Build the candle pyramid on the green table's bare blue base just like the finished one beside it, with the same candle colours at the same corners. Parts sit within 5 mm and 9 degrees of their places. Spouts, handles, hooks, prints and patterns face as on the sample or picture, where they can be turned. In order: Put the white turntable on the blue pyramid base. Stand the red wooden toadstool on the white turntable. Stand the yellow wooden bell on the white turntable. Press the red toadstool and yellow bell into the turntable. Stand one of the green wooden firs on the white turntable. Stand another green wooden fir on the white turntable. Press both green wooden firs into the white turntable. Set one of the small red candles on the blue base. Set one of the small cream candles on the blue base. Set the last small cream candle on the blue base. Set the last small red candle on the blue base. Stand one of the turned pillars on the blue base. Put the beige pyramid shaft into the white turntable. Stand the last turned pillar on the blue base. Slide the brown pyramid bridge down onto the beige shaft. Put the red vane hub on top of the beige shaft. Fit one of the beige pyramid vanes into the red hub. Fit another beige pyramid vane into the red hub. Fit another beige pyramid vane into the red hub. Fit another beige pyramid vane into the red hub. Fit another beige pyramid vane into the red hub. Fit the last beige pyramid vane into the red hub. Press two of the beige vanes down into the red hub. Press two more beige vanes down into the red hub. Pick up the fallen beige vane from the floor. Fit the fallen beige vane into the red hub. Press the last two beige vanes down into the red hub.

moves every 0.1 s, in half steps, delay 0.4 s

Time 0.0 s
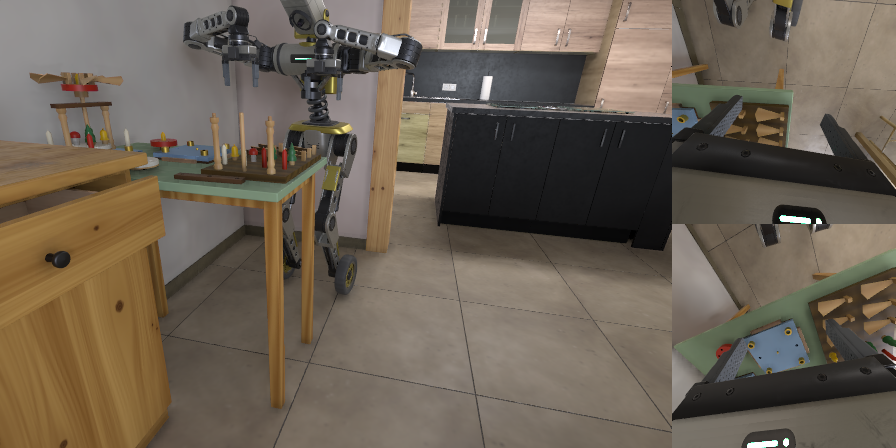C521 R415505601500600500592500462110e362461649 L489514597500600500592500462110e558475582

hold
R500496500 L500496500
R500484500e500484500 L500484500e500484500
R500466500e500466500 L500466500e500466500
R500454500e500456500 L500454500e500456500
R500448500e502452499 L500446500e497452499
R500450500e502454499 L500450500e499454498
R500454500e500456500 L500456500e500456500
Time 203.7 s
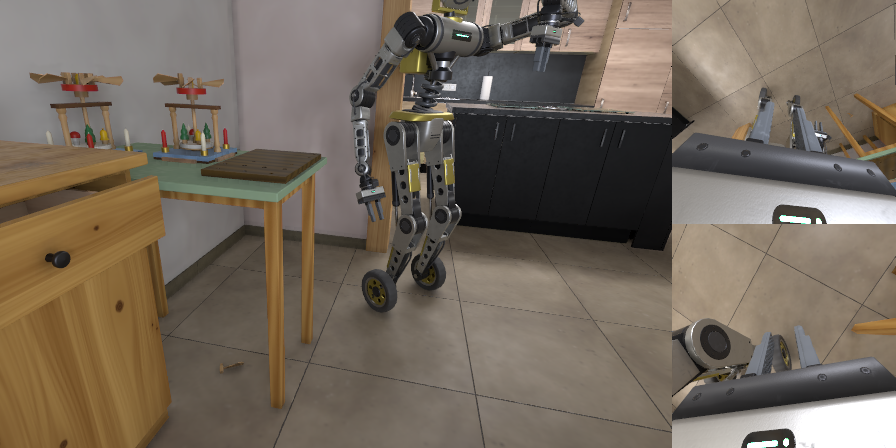C521 R547629598527587459410507457030e530512642 L667484570500600500415500448028e715430625

B548497415
B548497416
B547496417
B546496419
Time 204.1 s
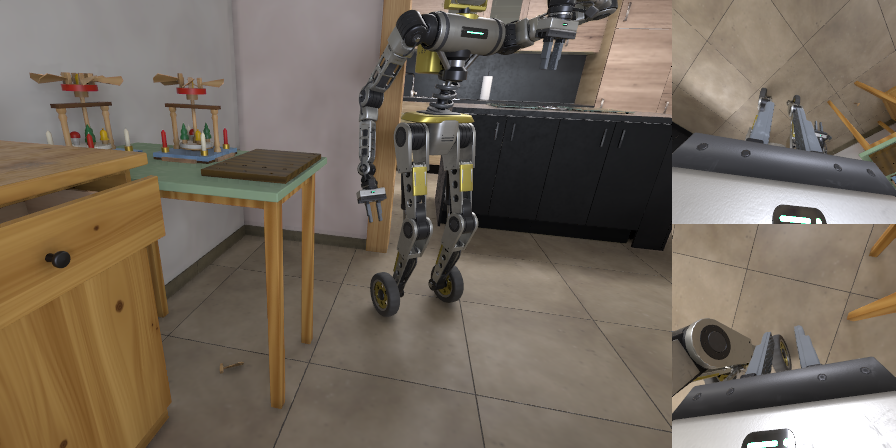C521 R545629596517587454403507479030e540512642 L655485541500600500405500469028e713430577

B545497420
B544497422
B543497425
B541497428
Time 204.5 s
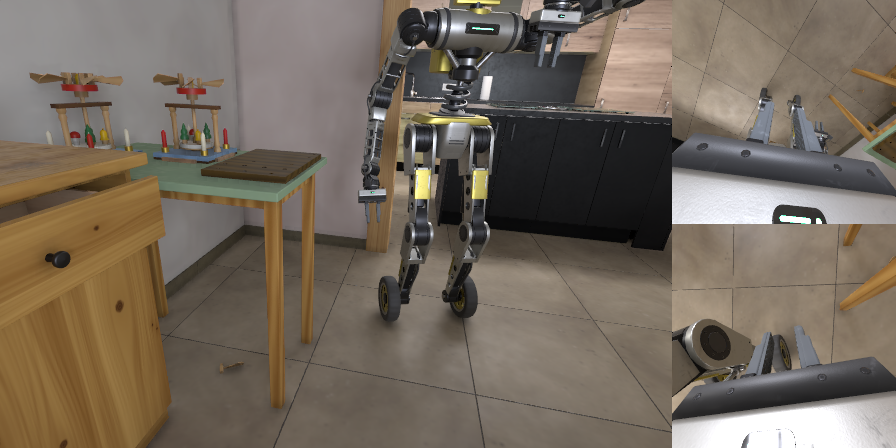C521 R542629594504587451400507504030e548512640 L635485513500600500400500495028e700429534

B539498431
B537498435
B535498439
B533498442
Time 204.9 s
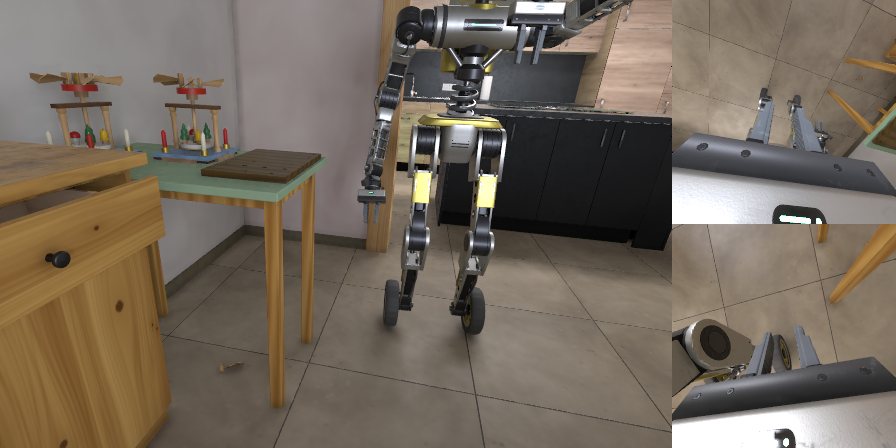C521 R538629593493587452404507527030e556512636 L610485492500600500402500518028e679429498

B531498446
B528499451
B525499456
L503498501 B522499461
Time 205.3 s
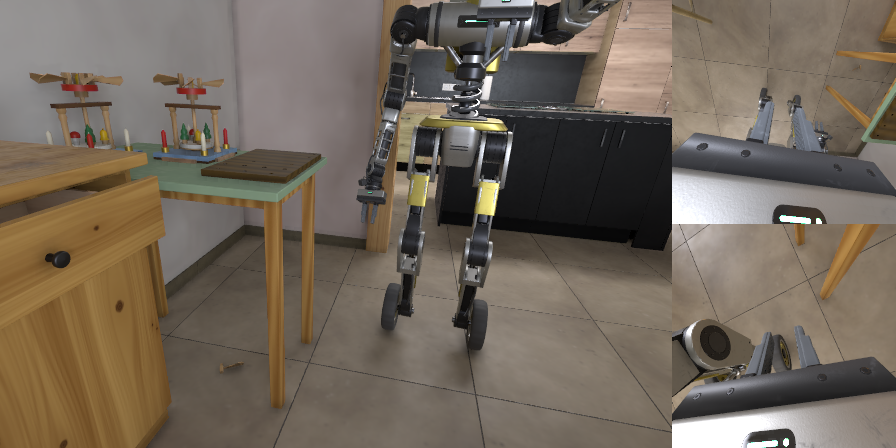C521 R535629592484587454411507546030e561512631 L586485480500600500407500537028e655429473

B519500466
B516500472
L502500499500498500500 B513500477
L500500500 B511500482
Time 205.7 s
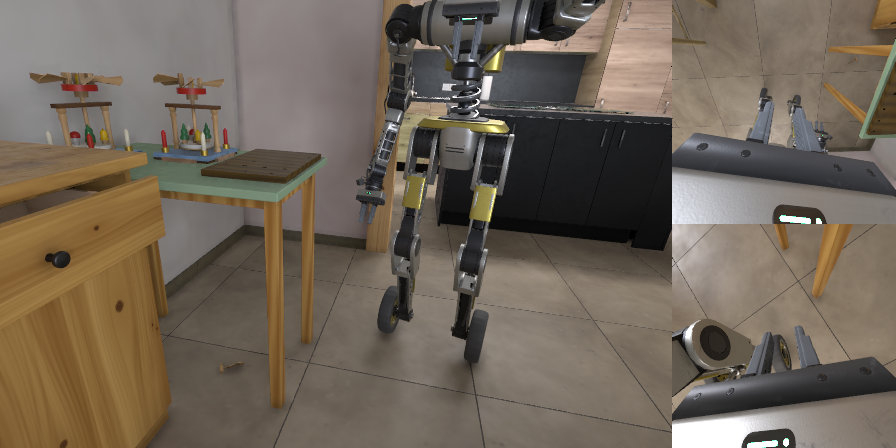C521 R533629592477587457419507558030e564512627 L567485474500600500413500550028e636429457

R499500498 B507500487
B504500493
hold
hold
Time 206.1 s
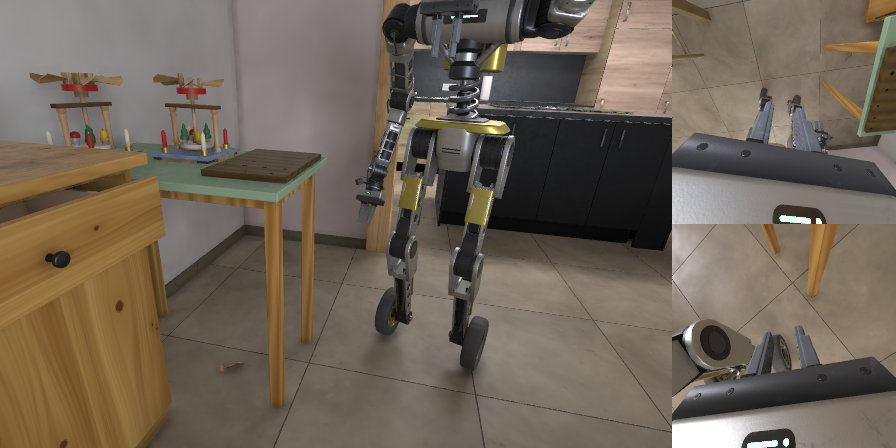C521 R532629592474587459424507564030e565512625 L556484471500600500417500556028e625429450

hold
R500504500 L500504500
R500516500e500516500 L500516500e500516500
R500532500e501532502 L500534500e500534500
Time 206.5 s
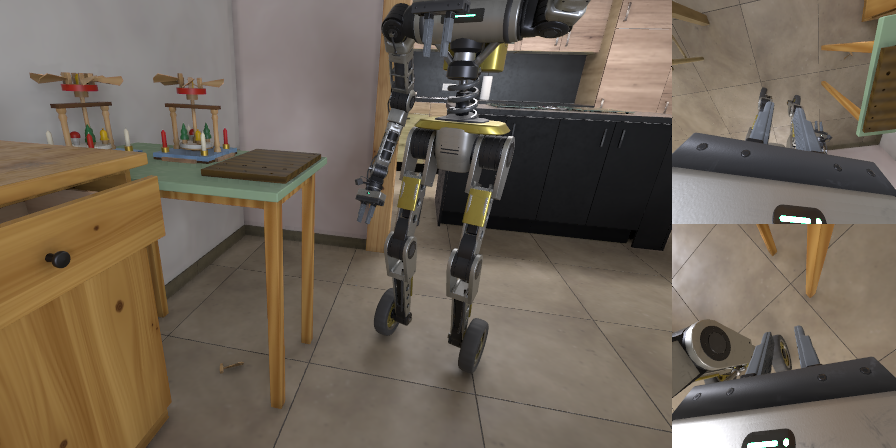C521 R532629592473587459425507566030e565512625 L554484471500600500418500558028e623429449

R500544500e499544498 L500544500e500544500
R500548500e499546494 L500546500e500544500
R500544500e501544497 L500542500e500542500
R500530500e502532511 L500532500e501536502
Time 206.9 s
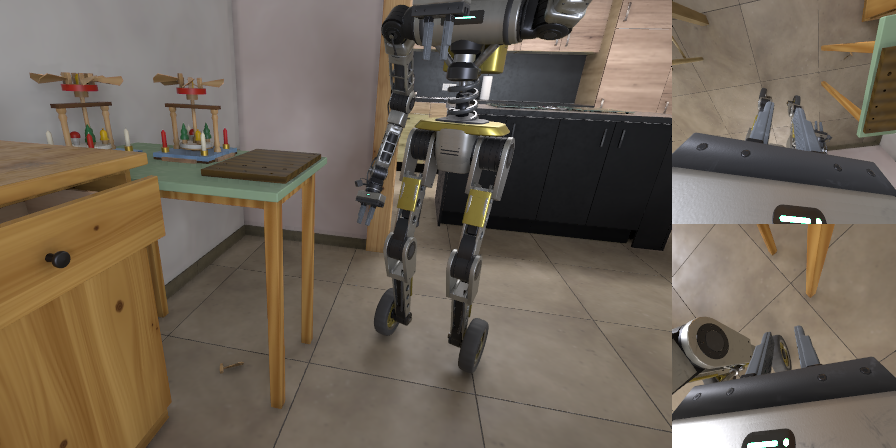C521 R532633592473587459425507566030e565516624 L554488471500600500418500558028e623433449

R501514502
hold
R500500500
hold
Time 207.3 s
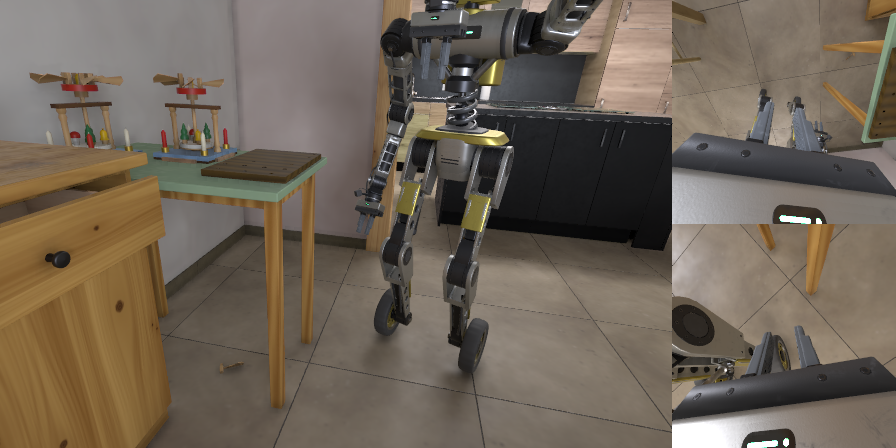C521 R532642592473587459425507566030e565525624 L554497471500600500418500558028e623442449

hold
L500502500
R500510500e501510502 L500510500e500510500
R500522500e501522502 L500522500e500522500
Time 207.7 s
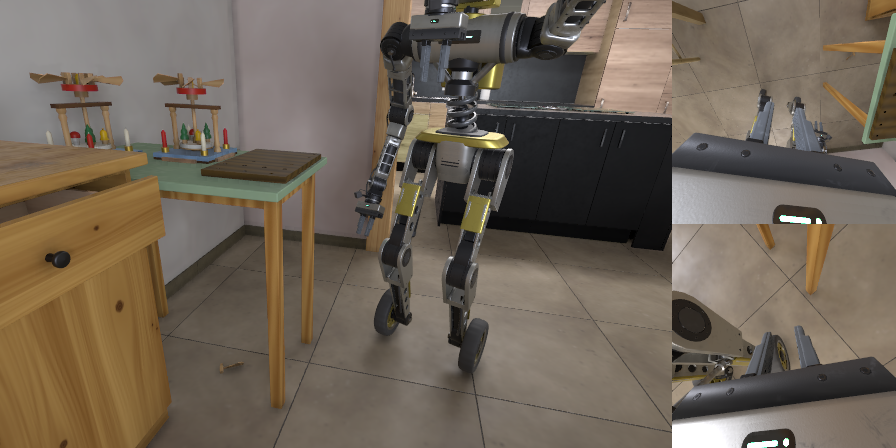C521 R532642592473587459425507566030e565525625 L554497471500600500418500558028e623442449

R500526500e501526502 L500526500e500528500
R500518500e501518502 L500518500e500520500
hold
hold
hold
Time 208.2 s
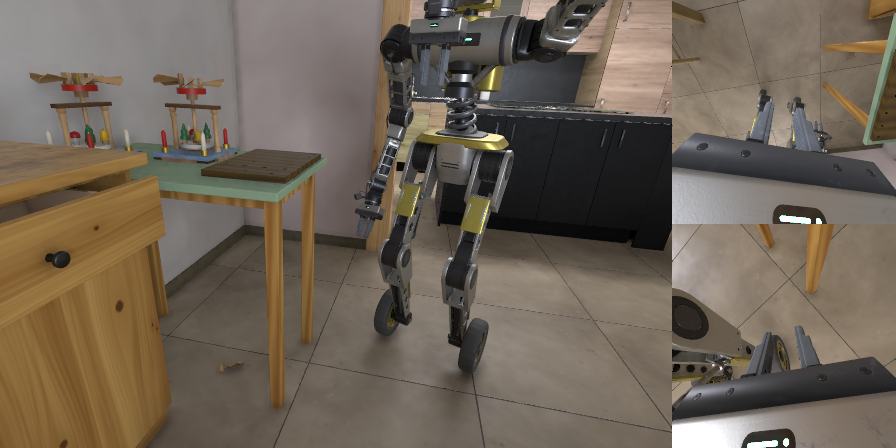C521 R532645592473587459425507566030e565529625 L554501471500600500418500558028e623446449

hold
R490500476492498498500
R477498446483498499500
R465496416476496496500
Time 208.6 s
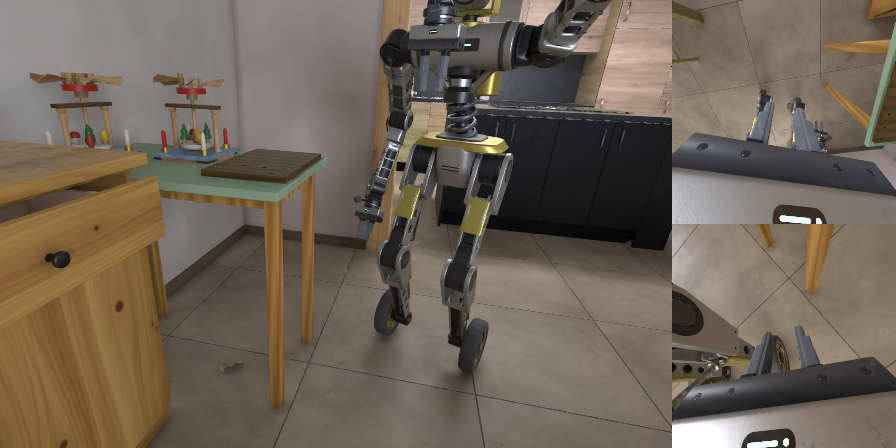C521 R532647592473587459425507566030e565530625 L554502471500600500418500558028e623447449

R465498397473496491500
R468504386477496489500
R474510385483494487500
R480520390492494486500
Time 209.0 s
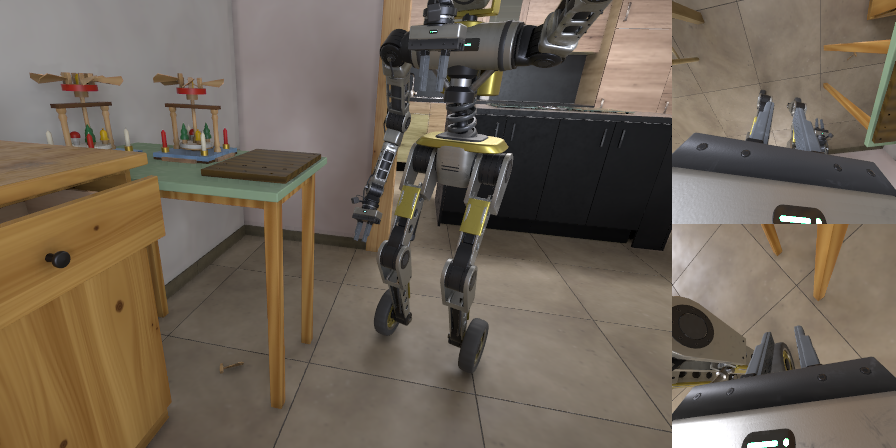C521 R527647582475583449424516563030e560533622 L554502471500600500418500558028e623447449

R484528400502494485500
R485530418512492488500
R481530439517492494500
R477526455521492499500
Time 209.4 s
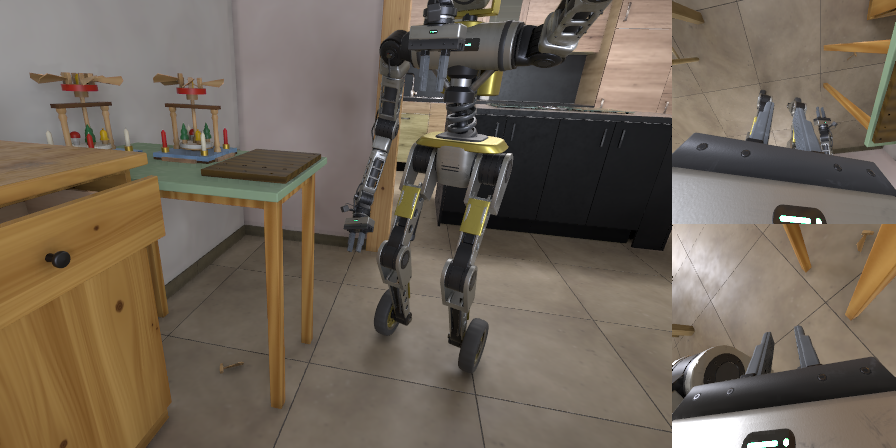C521 R521649557485577438424531557030e548540611 L554502471500600500418500558028e623447449

R470520467523492503500
R471516476521494504500
R471512483518496506500
R471508487516496507500
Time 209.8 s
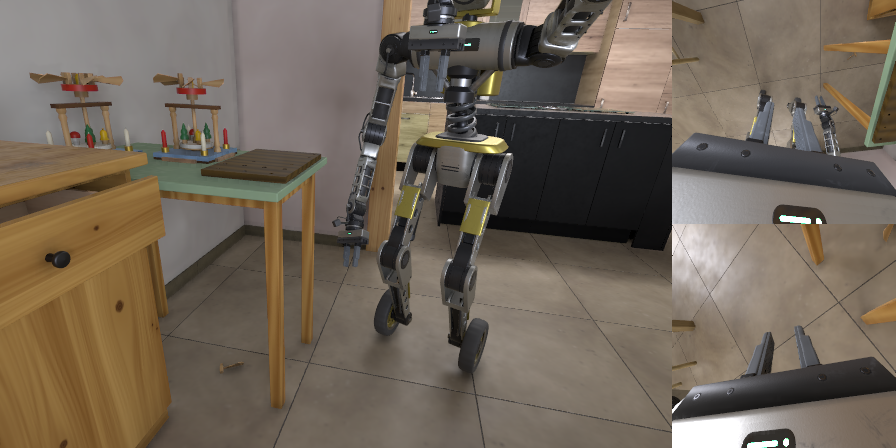C521 R517655542492584446423529556030e535543597 L554502471500600500418500558028e623447449

R469504488513496506500
R470502490513498506500
R471502492514498508500
R467500492512498509500
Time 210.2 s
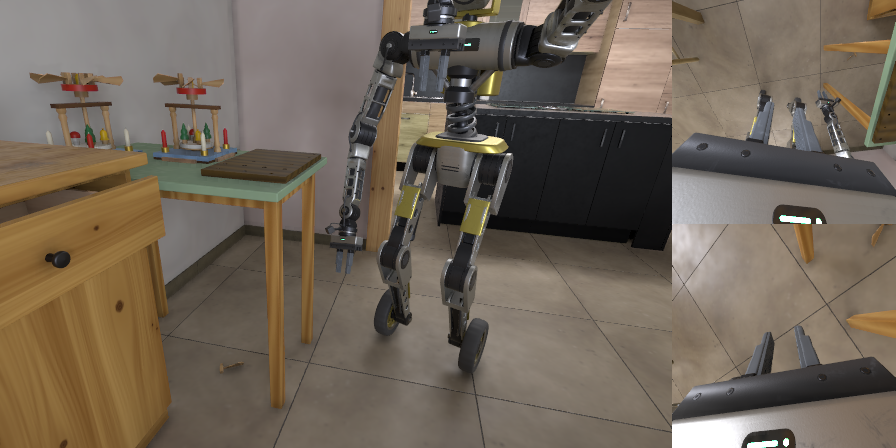C521 R510658538490590458420518557030e524541587 L554502471500600500418500558028e623447449

R466498490512498509500
R464496491512498509500
R462494491513498511500
R457492491513498511500
